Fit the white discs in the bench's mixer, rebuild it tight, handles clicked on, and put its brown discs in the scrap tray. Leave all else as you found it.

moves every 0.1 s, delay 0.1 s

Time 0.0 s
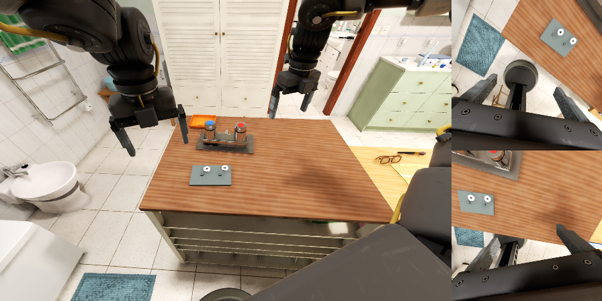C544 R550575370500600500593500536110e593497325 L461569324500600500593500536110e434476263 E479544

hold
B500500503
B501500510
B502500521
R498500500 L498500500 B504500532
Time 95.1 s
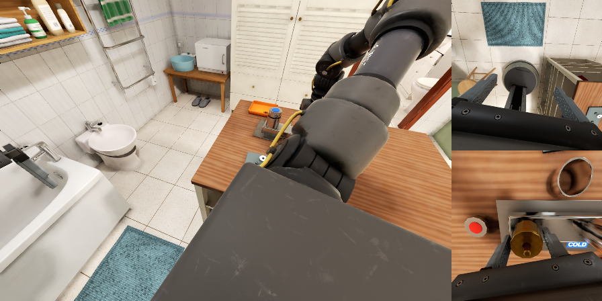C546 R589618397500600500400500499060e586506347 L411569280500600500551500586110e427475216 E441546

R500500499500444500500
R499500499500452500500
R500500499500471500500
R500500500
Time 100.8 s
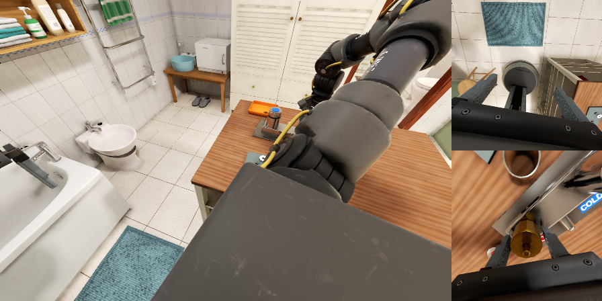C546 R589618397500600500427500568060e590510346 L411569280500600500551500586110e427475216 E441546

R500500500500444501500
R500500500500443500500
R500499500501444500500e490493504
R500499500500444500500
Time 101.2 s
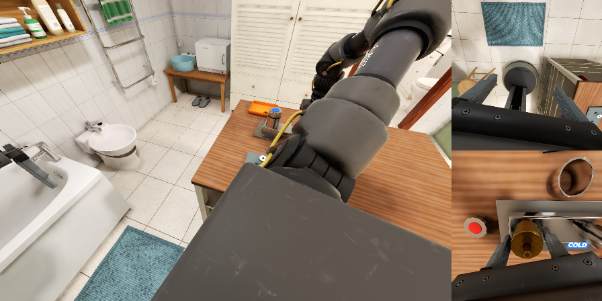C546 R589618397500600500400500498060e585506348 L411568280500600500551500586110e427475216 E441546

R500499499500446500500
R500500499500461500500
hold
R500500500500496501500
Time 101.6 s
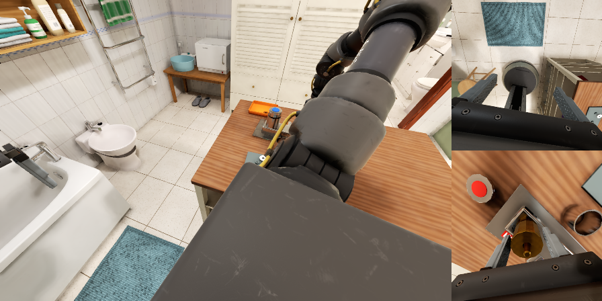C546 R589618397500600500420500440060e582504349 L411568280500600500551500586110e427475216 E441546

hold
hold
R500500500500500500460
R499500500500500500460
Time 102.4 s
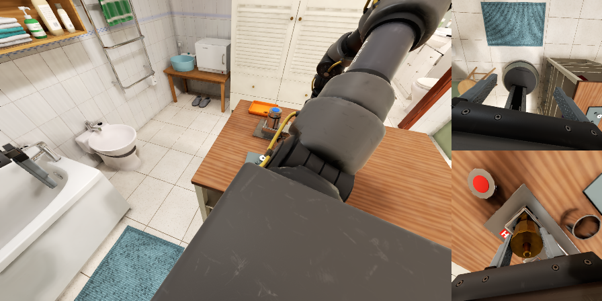C546 R589618397500600500420500439050e582504349 L411568280500600500551500586110e427475216 E441546

R500500500500508500490
R500500500500527500500
R500500500500546499500
R500500499500555499500
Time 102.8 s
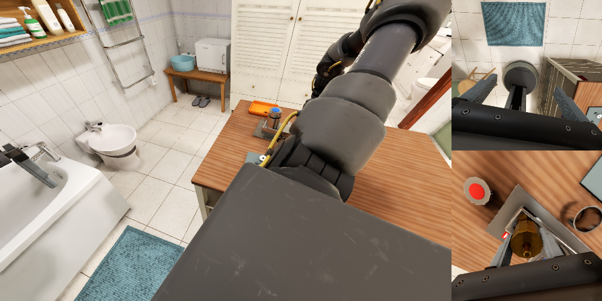C546 R589618397500600500405500468050e584505348 L411568280500600500551500586110e427475216 E441546

R500500499500556500500
R500500499500556500500
R500500499500556500500
R500500499500556500500
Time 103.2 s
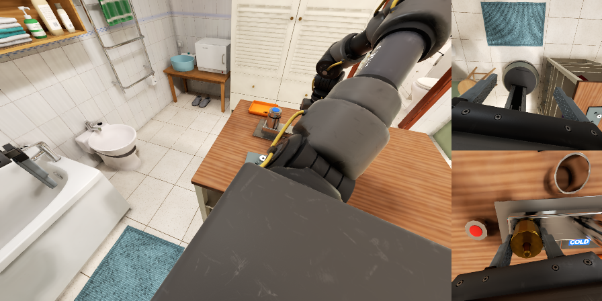C546 R589618397500600500409500542050e589509346 L411568280500600500551500586110e427475216 E441546

R500500499500556500500
R500500500500556500500
R500500500500557500500
R500500500500556500500
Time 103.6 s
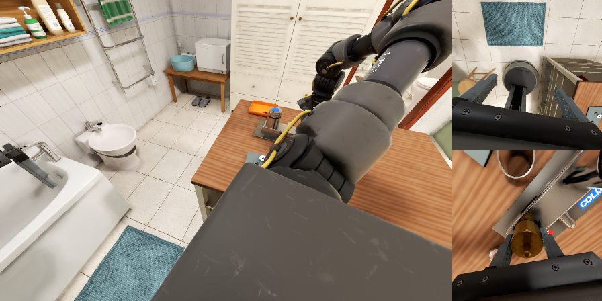C546 R589618397500600500463500593050e594513344 L411568280500600500551500586110e427475216 E441546

R500500500500556500500
R500500500500556500500
R500500500499557500500
R500500500499556500500
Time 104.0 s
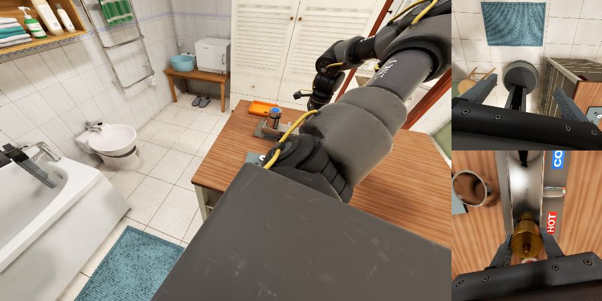C546 R589618397500600500538500593050e598518343 L411568280500600500551500586110e427475216 E441546

R500500500500556500500
R500499500500556500500
R500499500500553500500
R500499500500548500500
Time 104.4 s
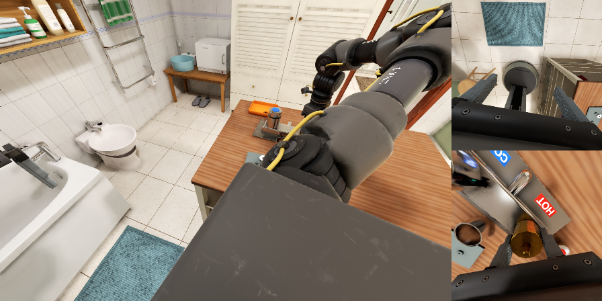C546 R589618397500600500591500542050e601522342 L411568280500600500551500586110e427475216 E441546

R500499500500540500500
R500499500500532500500
R500499500500525500500
R500499500500519500500
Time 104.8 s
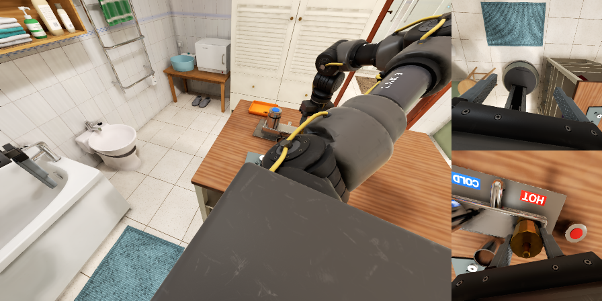C546 R589618397500600500600500498050e602525341 L411568280500600500551500586110e427475216 E441546

R500499500500514500500
R500499500500509500500
hold
hold
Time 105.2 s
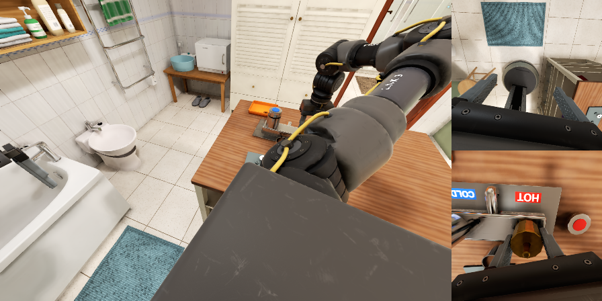C546 R589618397500600500599500486051e602526341 L411568280500600500551500586110e427475216 E441546

R500499500500501500527
hold
hold
hold
R500500500500501500500
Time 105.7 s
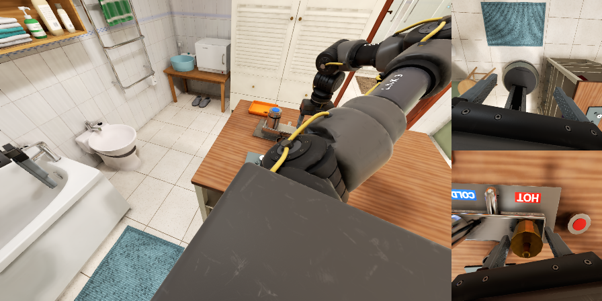C546 R589618397500600500599500486078e602526341 L411568280500600500551500586110e427475216 E441546

hold
hold
R500490499
R499477499e496482495
R494464496500498500500e494474492
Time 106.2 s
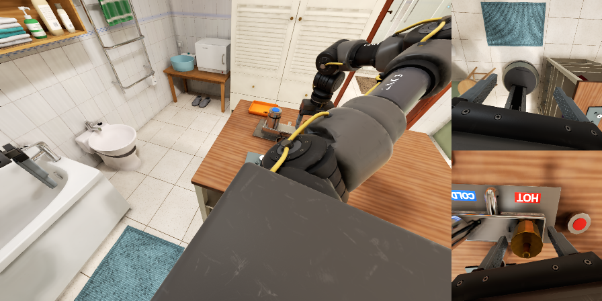C546 R589616397500600500599500485078e602523340 L411568280500600500551500586110e427475216 E441546

R485460492500496500500e492469491
R473469486500495500500e493472490
R462485481500495500500e495481493
R456504477500495500500
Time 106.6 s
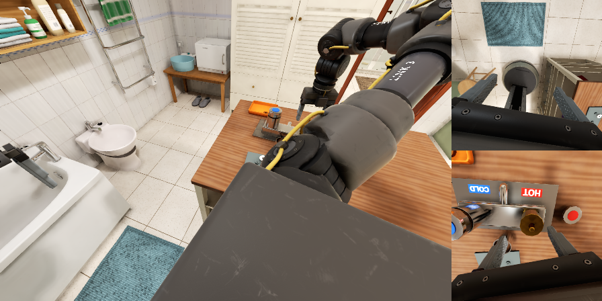C546 R582603394500600500599500490078e599513337 L411569280500600500551500586110e427475216 E441546

R457516478500495500500
R460527479499495501500
R465534482499495501500
R475535487500496501500
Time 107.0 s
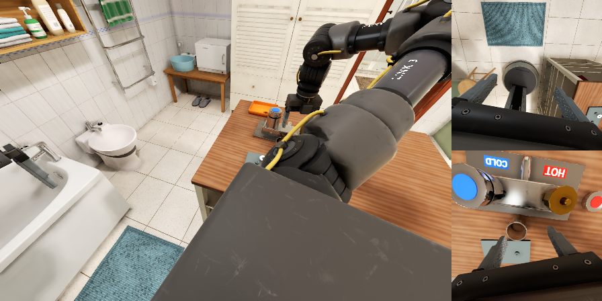C546 R565610385500600500600500497078e599517341 L411569280500600500551500586110e427475216 E441546

R487531493500497500500
R496519498
hold
hold
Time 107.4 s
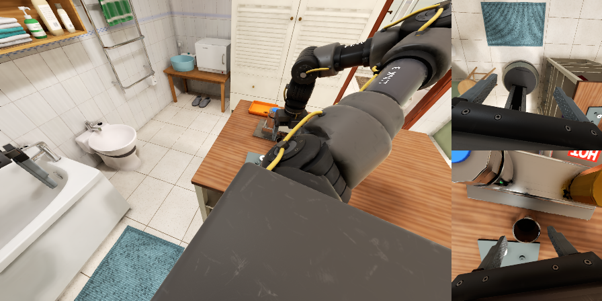C546 R560621382500600500600500500078e598522344 L411569280500600500551500586110e427475216 E441546

hold
hold
R500503500500496500500
R500507501500493500500
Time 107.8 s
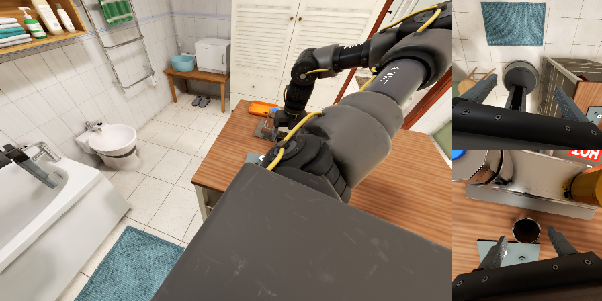C546 R560621382500600500600500500078e598522344 L411569280500600500551500586110e427475216 E441546

R500511501500489500500
R500514501500488500500
R500518500500491500500
R500520500
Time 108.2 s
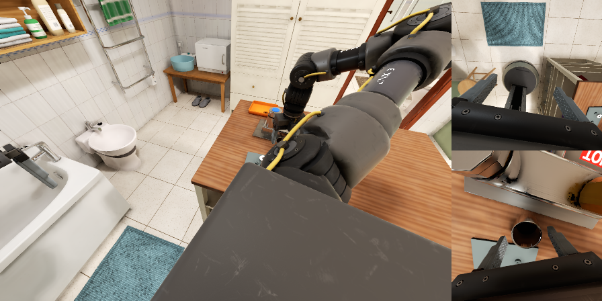C546 R560625383500600500599500515078e597524347 L411569280500600500551500586110e427475216 E441546

R500515500
hold
hold
hold
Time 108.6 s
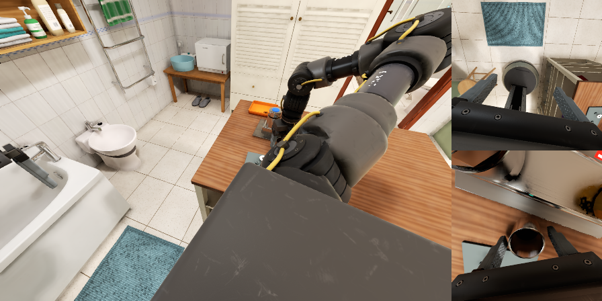C546 R560630383500600500599500516078e597526348 L411569280500600500551500586110e427475216 E441546

hold
hold
R500500500500500500460
R500500500500500500460
R500499499500500500460
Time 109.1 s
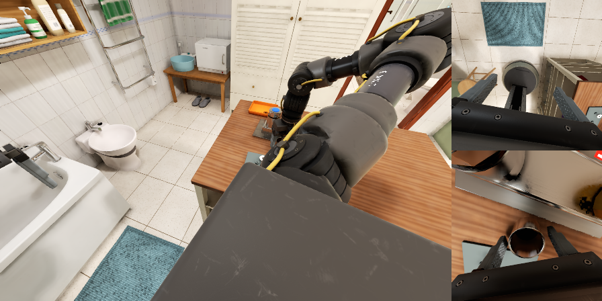C546 R560630383500600500599500516078e597526348 L411569280500600500551500586110e427475216 E441546

R500499499500500500460
R500500500500500500460
R500500500500500500490
R501493500500500500490
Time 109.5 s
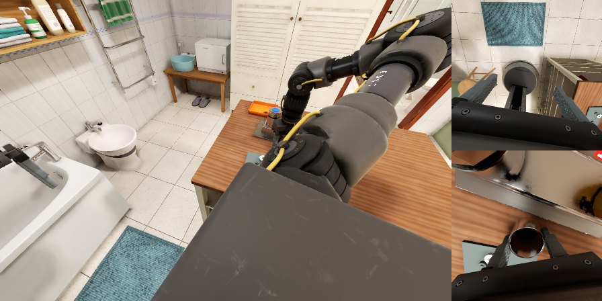C546 R560630383500600500599500516057e597526348 L411569280500600500551500586110e427475216 E441546

R502480500500500500490
R505465502
R508454504
R514448507
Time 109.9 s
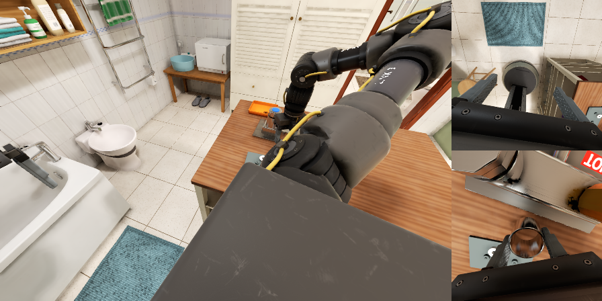C546 R562619384500600500599500516057e598520343 L411569280500600500551500586110e427475216 E441546

R519449509
R525453512
R530457515
R535463518
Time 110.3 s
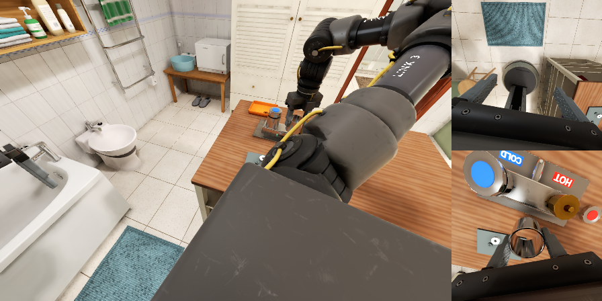C546 R571599388500600500599500516057e598510336 L411569280500600500551500586110e427475216 E441546

R539471519
R539486520
R534507517
R523524512
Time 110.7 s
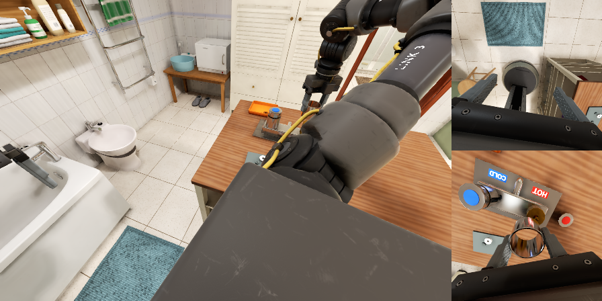C546 R586593396500600500599500516057e596507337 L411569280500600500551500586110e427475216 E441546

R511530506
R504524502
R500512499
hold
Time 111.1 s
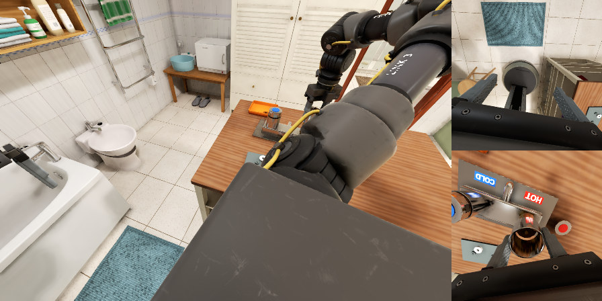C546 R589603397500600500599500516057e597512339 L411569280500600500551500586110e427475216 E441546

hold
hold
R500502500
R500505500
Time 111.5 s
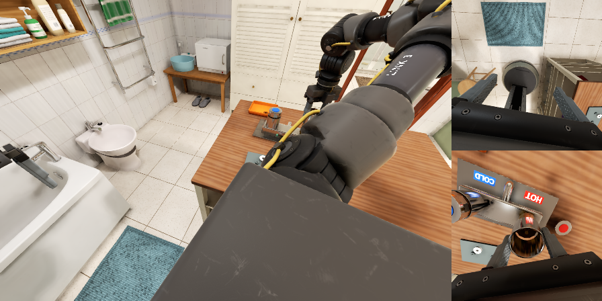C546 R589603397500600500599500516057e597512339 L411569280500600500551500586110e427475216 E441546

R499505500
R498503500
R499501499
R501500498
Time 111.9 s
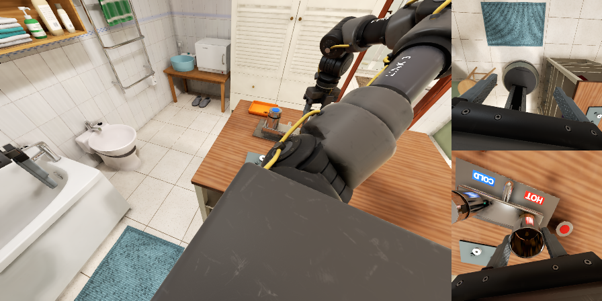C546 R589604397500600500599500516057e598513339 L411569280500600500551500586110e427475216 E441546

R502500499
R502501501
R500501502
R499501502
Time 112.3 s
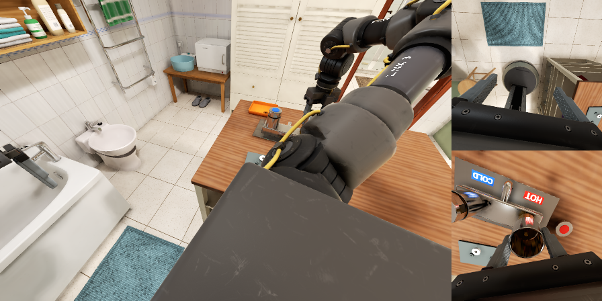C546 R589605397500600500599500516057e598513339 L411569280500600500551500586110e427475216 E441546

R498501500
R498501499
R499502499
R501502499
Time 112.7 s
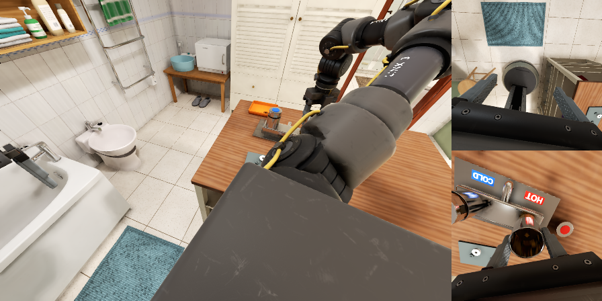C546 R589605397500600500599500516057e598514340 L411569280500600500551500586110e427475216 E441546

R501502500
hold
hold
hold
R500513499
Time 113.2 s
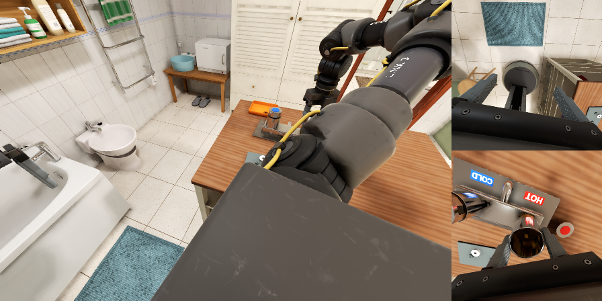C546 R589606397500600500599500516057e598514340 L411569280500600500551500586110e427475216 E441546

R500526499
R499530499
R500525500
R500514500
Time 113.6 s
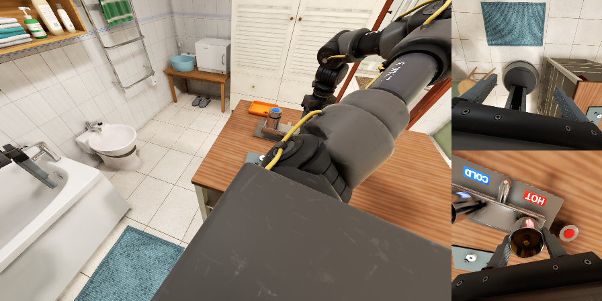C546 R589615397500600500599500516057e599519342 L411569280500600500551500586110e427475216 E441546

hold
R499500499
hold
hold
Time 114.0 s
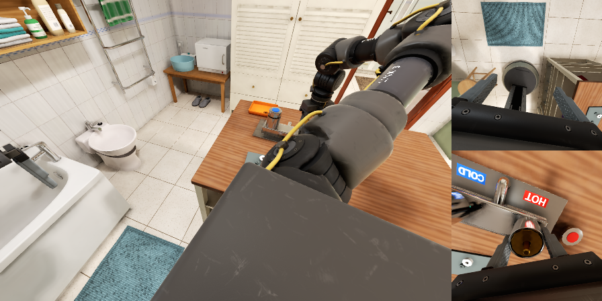C546 R589617397500600500599500516057e599520342 L411569280500600500551500586110e427475216 E441546

R500500500500500500519
hold
hold
hold
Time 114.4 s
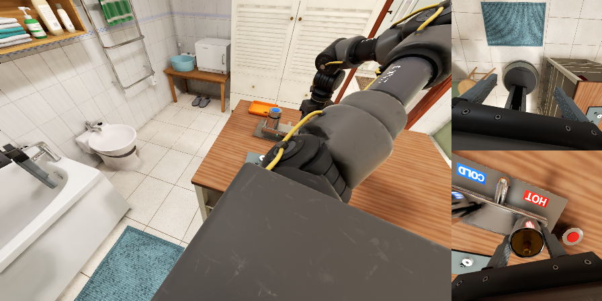C546 R589617397500600500599500516067e599520342 L411569280500600500551500586110e427475216 E441546

R500500500
hold
R500492500
R500479500
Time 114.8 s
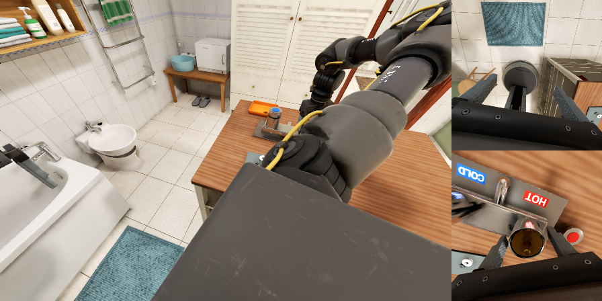C546 R589617397500600500599500516076e599520342 L411569280500600500551500586110e427475216 E441546

R503466499500499500500
R508458496500497500500
R518465492500496500500
R532482488500495500500
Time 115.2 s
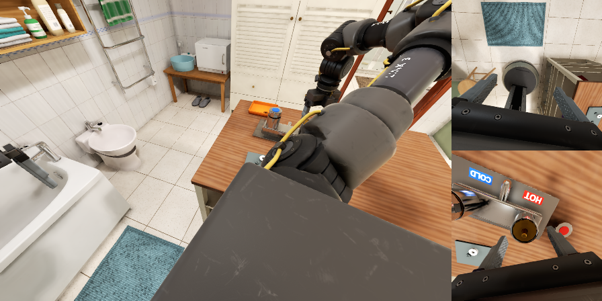C546 R592602396500600500598500520076e598512337 L411569280500600500551500586110e427475216 E441546

R542504485500494500500
R546519484500493500500
R545529484500493500500
R541535485500493500500
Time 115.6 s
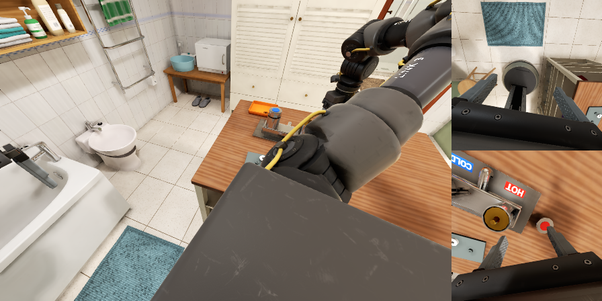C546 R609608390500600500596500528076e603513332 L411568280500600500551500586110e427475216 E441546

R534535487500493500500
R523531491500495500500
R513522495500497499500
R505511497
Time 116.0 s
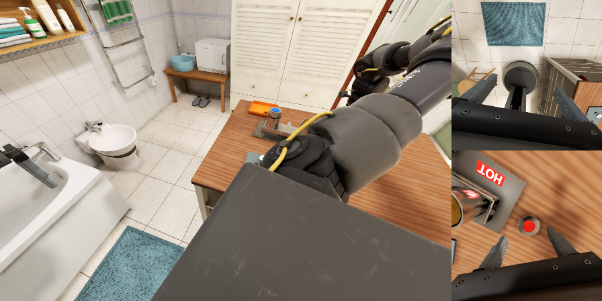C546 R619620386500600500594501535076e606521332 L411568280500600500551500586110e427475216 E441546

R501502499
hold
hold
hold
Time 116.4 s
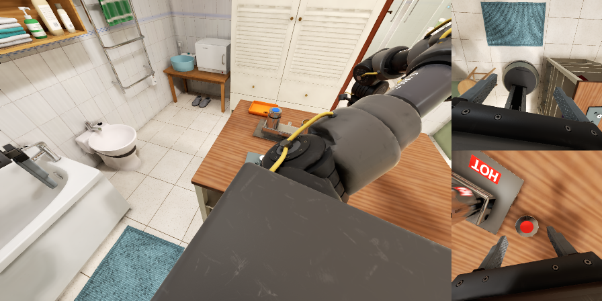C546 R620621386500600500594500535076e607521332 L411569280500600500551500586110e427475216 E441546

hold
R500515500
R500530500
R500539500
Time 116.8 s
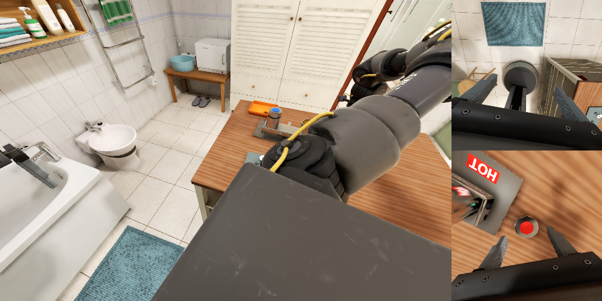C546 R620626386500600500594500535076e607524333 L411569280500600500551500586110e427475216 E441546

R501536501
R501523500
hold
hold
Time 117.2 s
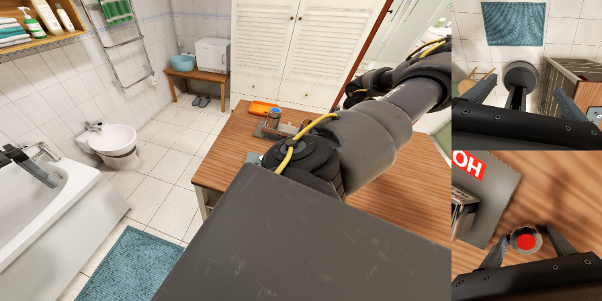C546 R620636386500600500594500535076e608531335 L411569280500600500551500586110e427475216 E441546

hold
hold
hold
R500500500500500500460
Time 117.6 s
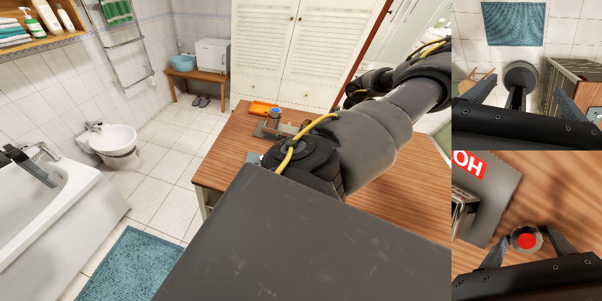C546 R620636386500600500594500535076e608531335 L411569280500600500551500586110e427475216 E441546

R499500499500500500460
R499500499500500500460
R500500500500500500460
R500500500500500500490
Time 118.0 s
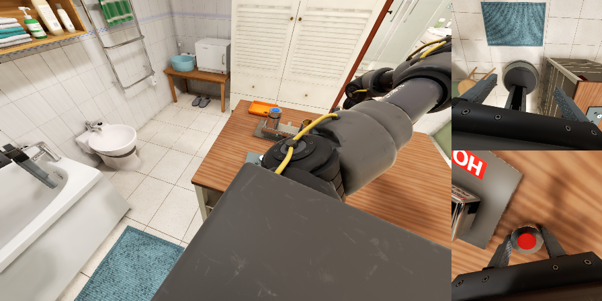C546 R620636386500600500594500535055e608531335 L411569280500600500551500586110e427475216 E441546

R500500500500500500490
R500497500500500500490
R499484500
R497468501
R492453502
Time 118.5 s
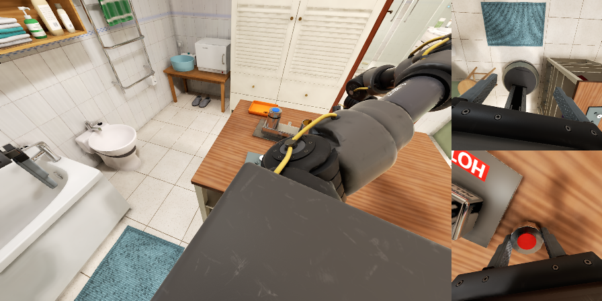C546 R619630386501600500594500535055e607527333 L411569280500600500551500586110e427475216 E441546

R486445504
R477443507
R470447510500500501500
R462454514
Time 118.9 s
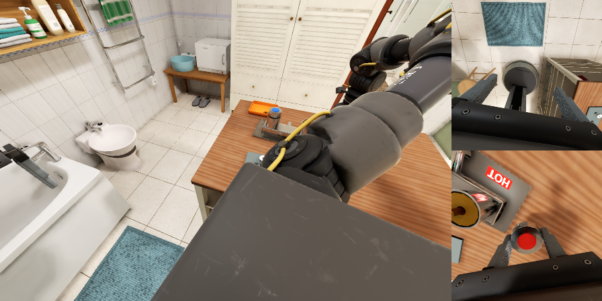C546 R611609389501600500594499535055e603514331 L411569280500600500551500586110e427475216 E441546

R458461516
R453474517
R453488516
R465506512
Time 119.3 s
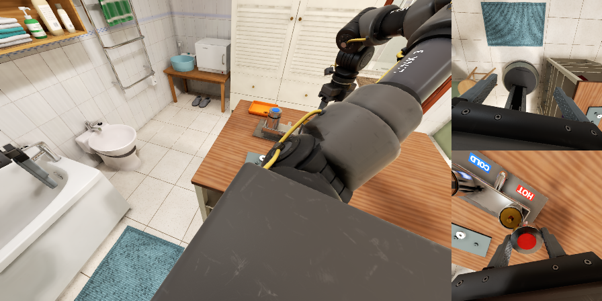C546 R594598395500600500594500535055e597508336 L411569280500600500551500586110e427475216 E441546

R481518507
R493517503
R498508501
hold
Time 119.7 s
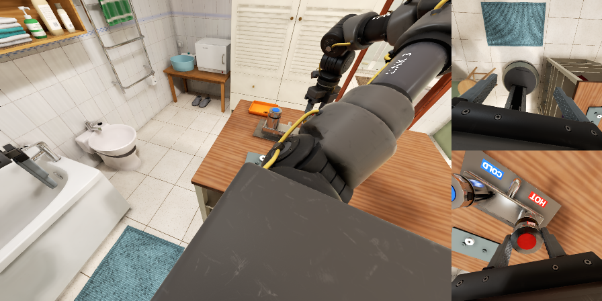C546 R588603397500600500594500535055e597511339 L411568280500600500551500586110e427475216 E441546

hold
hold
hold
R501505500
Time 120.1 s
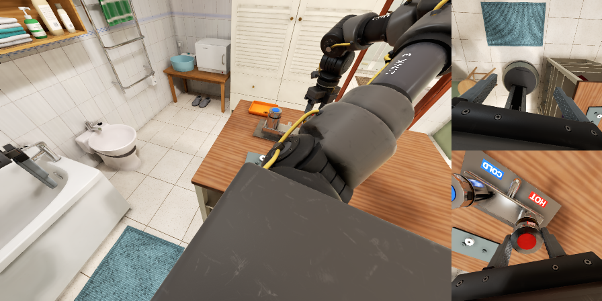C546 R589603397500600500594500535055e597511339 L411569280500600500551500586110e427475216 E441546

R501510499
R500514499
R500515499
R499514500
